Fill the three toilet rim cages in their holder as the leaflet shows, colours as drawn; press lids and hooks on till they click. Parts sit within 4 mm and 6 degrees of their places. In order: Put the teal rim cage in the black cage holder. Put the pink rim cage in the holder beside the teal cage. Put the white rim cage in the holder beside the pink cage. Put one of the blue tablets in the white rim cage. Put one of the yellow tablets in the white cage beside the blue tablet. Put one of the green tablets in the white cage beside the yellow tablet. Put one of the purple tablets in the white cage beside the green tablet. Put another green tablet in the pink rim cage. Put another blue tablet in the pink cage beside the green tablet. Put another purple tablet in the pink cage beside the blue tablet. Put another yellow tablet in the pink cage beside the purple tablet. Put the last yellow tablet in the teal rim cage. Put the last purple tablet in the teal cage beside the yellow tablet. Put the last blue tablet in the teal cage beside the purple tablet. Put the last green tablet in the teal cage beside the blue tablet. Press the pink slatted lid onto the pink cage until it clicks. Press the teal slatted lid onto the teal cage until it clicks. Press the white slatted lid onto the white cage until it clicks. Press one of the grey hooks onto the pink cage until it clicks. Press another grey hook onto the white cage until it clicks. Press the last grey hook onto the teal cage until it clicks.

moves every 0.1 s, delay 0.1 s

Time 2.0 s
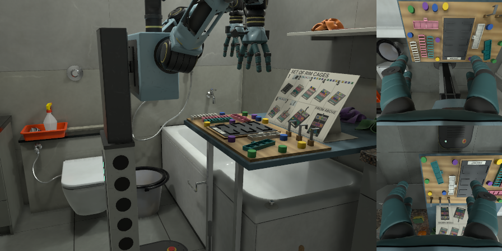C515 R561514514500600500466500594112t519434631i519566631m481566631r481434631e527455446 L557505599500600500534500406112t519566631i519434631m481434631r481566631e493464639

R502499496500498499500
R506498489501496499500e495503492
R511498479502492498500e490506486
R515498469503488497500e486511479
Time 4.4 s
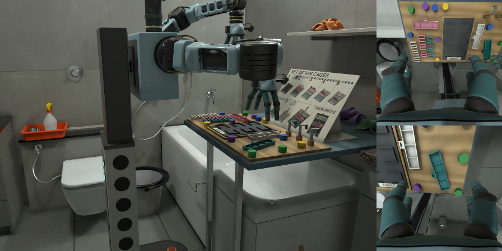C515 R570553513495600508534509406112t519434631i519566631m481566631r481434631e546504437 L557505599500600500534500406112t519566631i519434631m481434631r481566631e493464639

R499502504495480496500e509492510 Le501498500
R499501502497489498500
R499500501499496499500
R499500500
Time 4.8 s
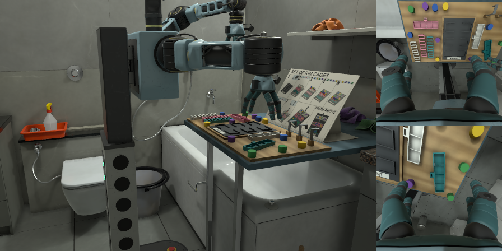C515 R570555515500600500561500421112t519434631i519566631m481566631r481434631e550502441 L557505599500600500533500406112t519566631i519434631m481434631r481566631e493463639

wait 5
R498499500
hold
R498498500
hold
hold
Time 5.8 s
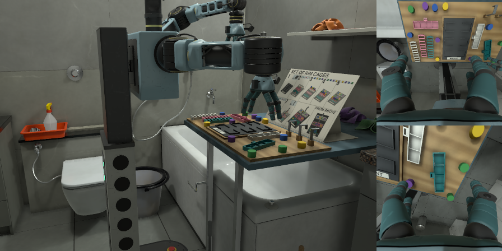C515 R570555515500600500561500421112t519434631i519566631m481566631r481434631e549501441 L557505599500600500533500406112t519566631i519434631m481434631r481566631e493463639

hold
R498505501t500505500i500495500m500495500r500505500 L500508503500494500500t500495500i500505500m500505500r500495500
R498513501t500511500i500489500m500489500r500511500 L502519507500487500500t500489500i500511500m500511500r500489500
R499524500t500504501i500493502m500493502r500507502 L506536514500476500500t500496501i500507502m500507502r500493502
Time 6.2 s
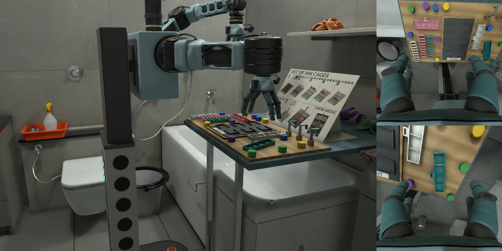C515 R570555515500600500561500421112t519435631i519565631m481565631r481435631e549502441 L557506599500600500535500406112t519565631i519435631m481435631r481565631e493463639

R499532500t500513502i500479503m500479503r500521503 L509550520500467500500t500487502i500521503m500521503r500479503
R499537500t500508499i500493499m500493499r500507499 L511561524500459500500t500492499i500507499m500507499r500492499
R498537501t500508499i500494498m500494498r500506498 L511568526500454499500t500491499i500507498m500507498r500493498
R498531501t500507498i500497497m500497497r500503497 L511571527500452499500t500493499i500504498m500504498r500496498
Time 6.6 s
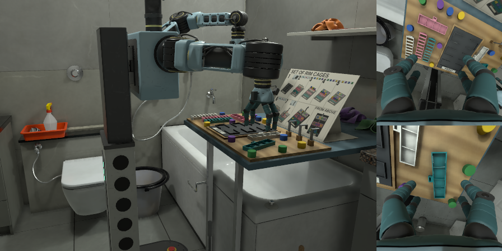C515 R570567515499600500561500421083t519450632i519548633m481548633r481452633e550505442 L561524606499600500570500429083t519550632i519451633m481451633r481548633e494468642

R498524500t500510500i500492499m500492499r500508499 L511572527501451499500t500489500i500508499m500508499r500491499e509522505
R499514500t500511500i500489500m500489500r500511500 L512573527501451499500t500489500i500511500m500511500r500489500e512522501
R499508500t500504500i500494500m500494500r500506500e501501501 L512572527501451499500t500489500i500511500m500511500r500489500e515525500
R499504500t500514498i500477497m500477497r500523497 L512567526500454499500t500498500i500504500m500504500r500496500e514533503
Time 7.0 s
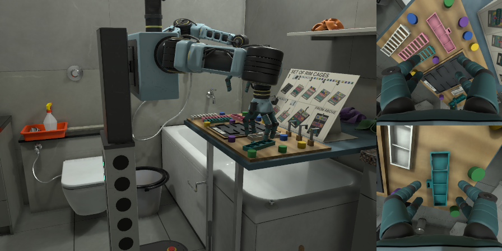C515 R570575515500600500561500421065t519460631i519541631m481541631r481459631e550508442 L566549615499600500598501480064t519539632i519459631m481459631r481540631e497476645

R499502500t500505500i500495500m500495500r500505500 L510561524500459499500t500487498i500521497m500521497r500479497e515534502
Rt500504500i500496500m500496500r500504500 L508550518501468499500t500496499i500506499m500506499r500494499
L505538513501477499500t500483497i500523495m500523495r500477495
R499500499 L502525507501487499500t500503501i500495501m500495501r500506501
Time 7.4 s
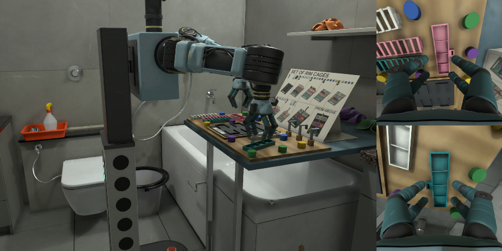C515 R570575515500600500561500421049t519467631i519532631m481532631r481468631e550508442 L570570623499600500597501526041t519530630i519472630m481472630r481527630e501486645

L500514503t500505501i500493501m500493501
L500507500
L499504500
L499502500
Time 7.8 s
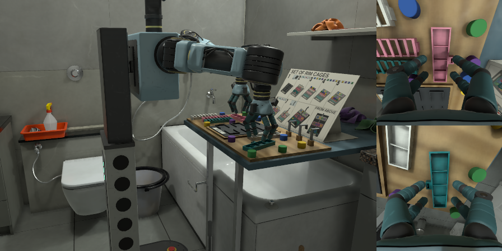C515 R570576515500600500561500421050t519467631i519532631m481532631r481468631e550508442 L570575624499600500594501533047t519532631i519469631m481470631r481531631e503489645

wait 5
L498499500
hold
hold
hold
R500504500
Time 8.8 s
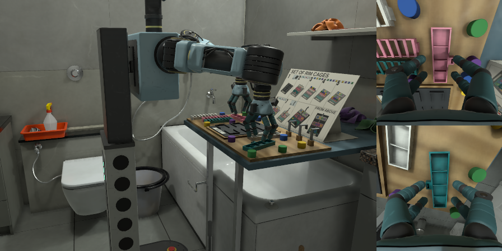C515 R570576515500600500561500421050t519467631i519532631m481532631r481468631e550508442 L570575624500600500594500533050t519533631i519467631m481467631r481533631e503490645

R500509500
R500515500
R500518500t500506500i500495500m500495500r500505500 L499499500
R499517500t500511500
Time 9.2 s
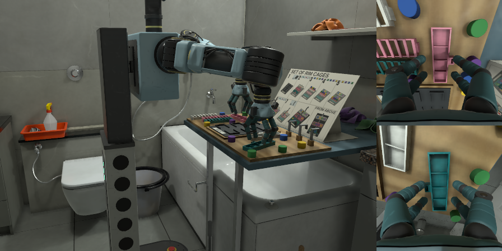C515 R570578515500600500561500421050t519467631i519532631m481532631r481468631e550509443 L570575624500600500594500533050t519533631i519467631m481467631r481533631e503490645

R499513500t500507500i500495500m500495500r500505500
R499507500t500505500i500495500m500495500r500505500
Rt500499500i500495500m500495500r500505500
Rt500501500i500499500m500499500r500501500
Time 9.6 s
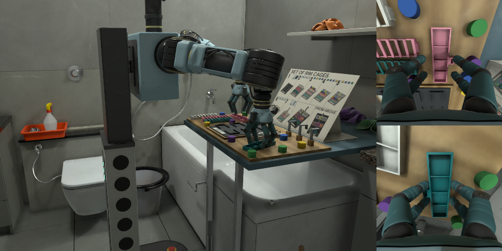C515 R570583515500600500561500421037t519475631i519528631m481527631r481473631e551511443 L570575624500600500594500533050t519533631i519467631m481467631r481533631e503490645

R498500501500501500500t500512496i500483495m500483495r500516495
R496497505500506500500t500523491i500468486m500468486r500531486
R493491512500513500500t500527488i500461481m500462481r500537481
R489480523500524500500t500524490i500464483m500464483r500534484
R484472532500533500500t500522491i500465484m500466484r500532485
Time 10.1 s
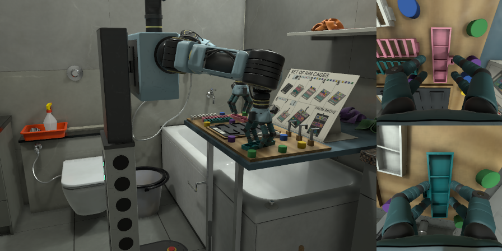C515 R569583517500600500556500417032t519477630i519526631m481525631r481477630e551511444 L570575624500600500594500533050t519533631i519467631m481467631r481533631e503490645

R480476540500541500500t500521492i500466485m500466485r500531486e519496531
R478485544500546500500m500467485
R477493546500549500500i500467485
R477496546500550500500m500467486r500530487
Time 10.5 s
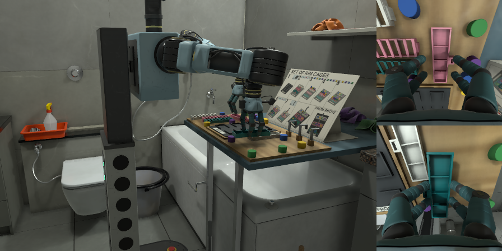C515 R564575529500600500514500401032t519477630i519526631m481525631r481477630e557510454 L570575624500600500594500533050t519533631i519467631m481467631r481533631e503489645

R477497546500550500500
R476497547501550500500
R476496546501550499500
R476496546501549499500t500520493i500467486m500468486
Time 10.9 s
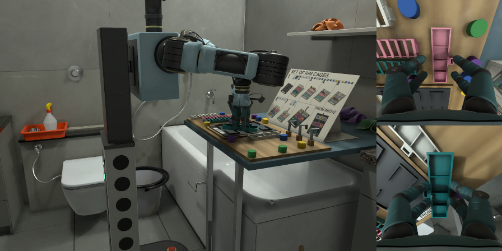C515 R557574544500600499463499407032t519477630i519526631m481525631r481477630e562513470 L570575624500600500594500533050t519533631i519467631m481467631r481533631e503489645

R478497543500546500500
R480498539501542500500e499505543
R484502530501533500500r500529488e498504532
R489506520501523500500i500468486
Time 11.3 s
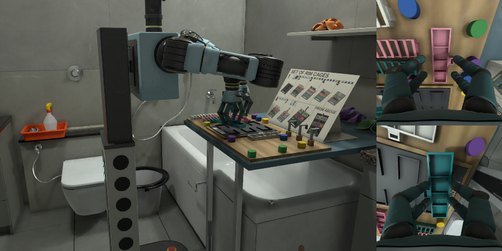C515 R549573561500600499415499447033t519477630i519526631m481525631r481477630e564516486 L570575624500600500594500533050t519533631i519467631m481467631r481533631e503489645

R493509510501513500500
R497510503
R499508500
hold
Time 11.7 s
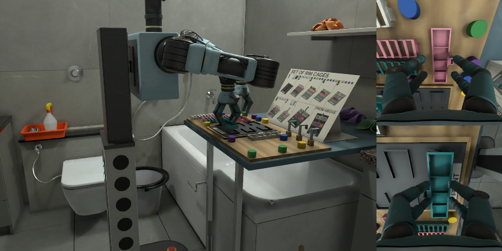C515 R546576567500600500406500466033t519477630i519526631m481525631r481477630e563517492 L570575624500600500594500533050t519533631i519467631m481467631r481533631e503489645

R499502499
hold
hold
hold
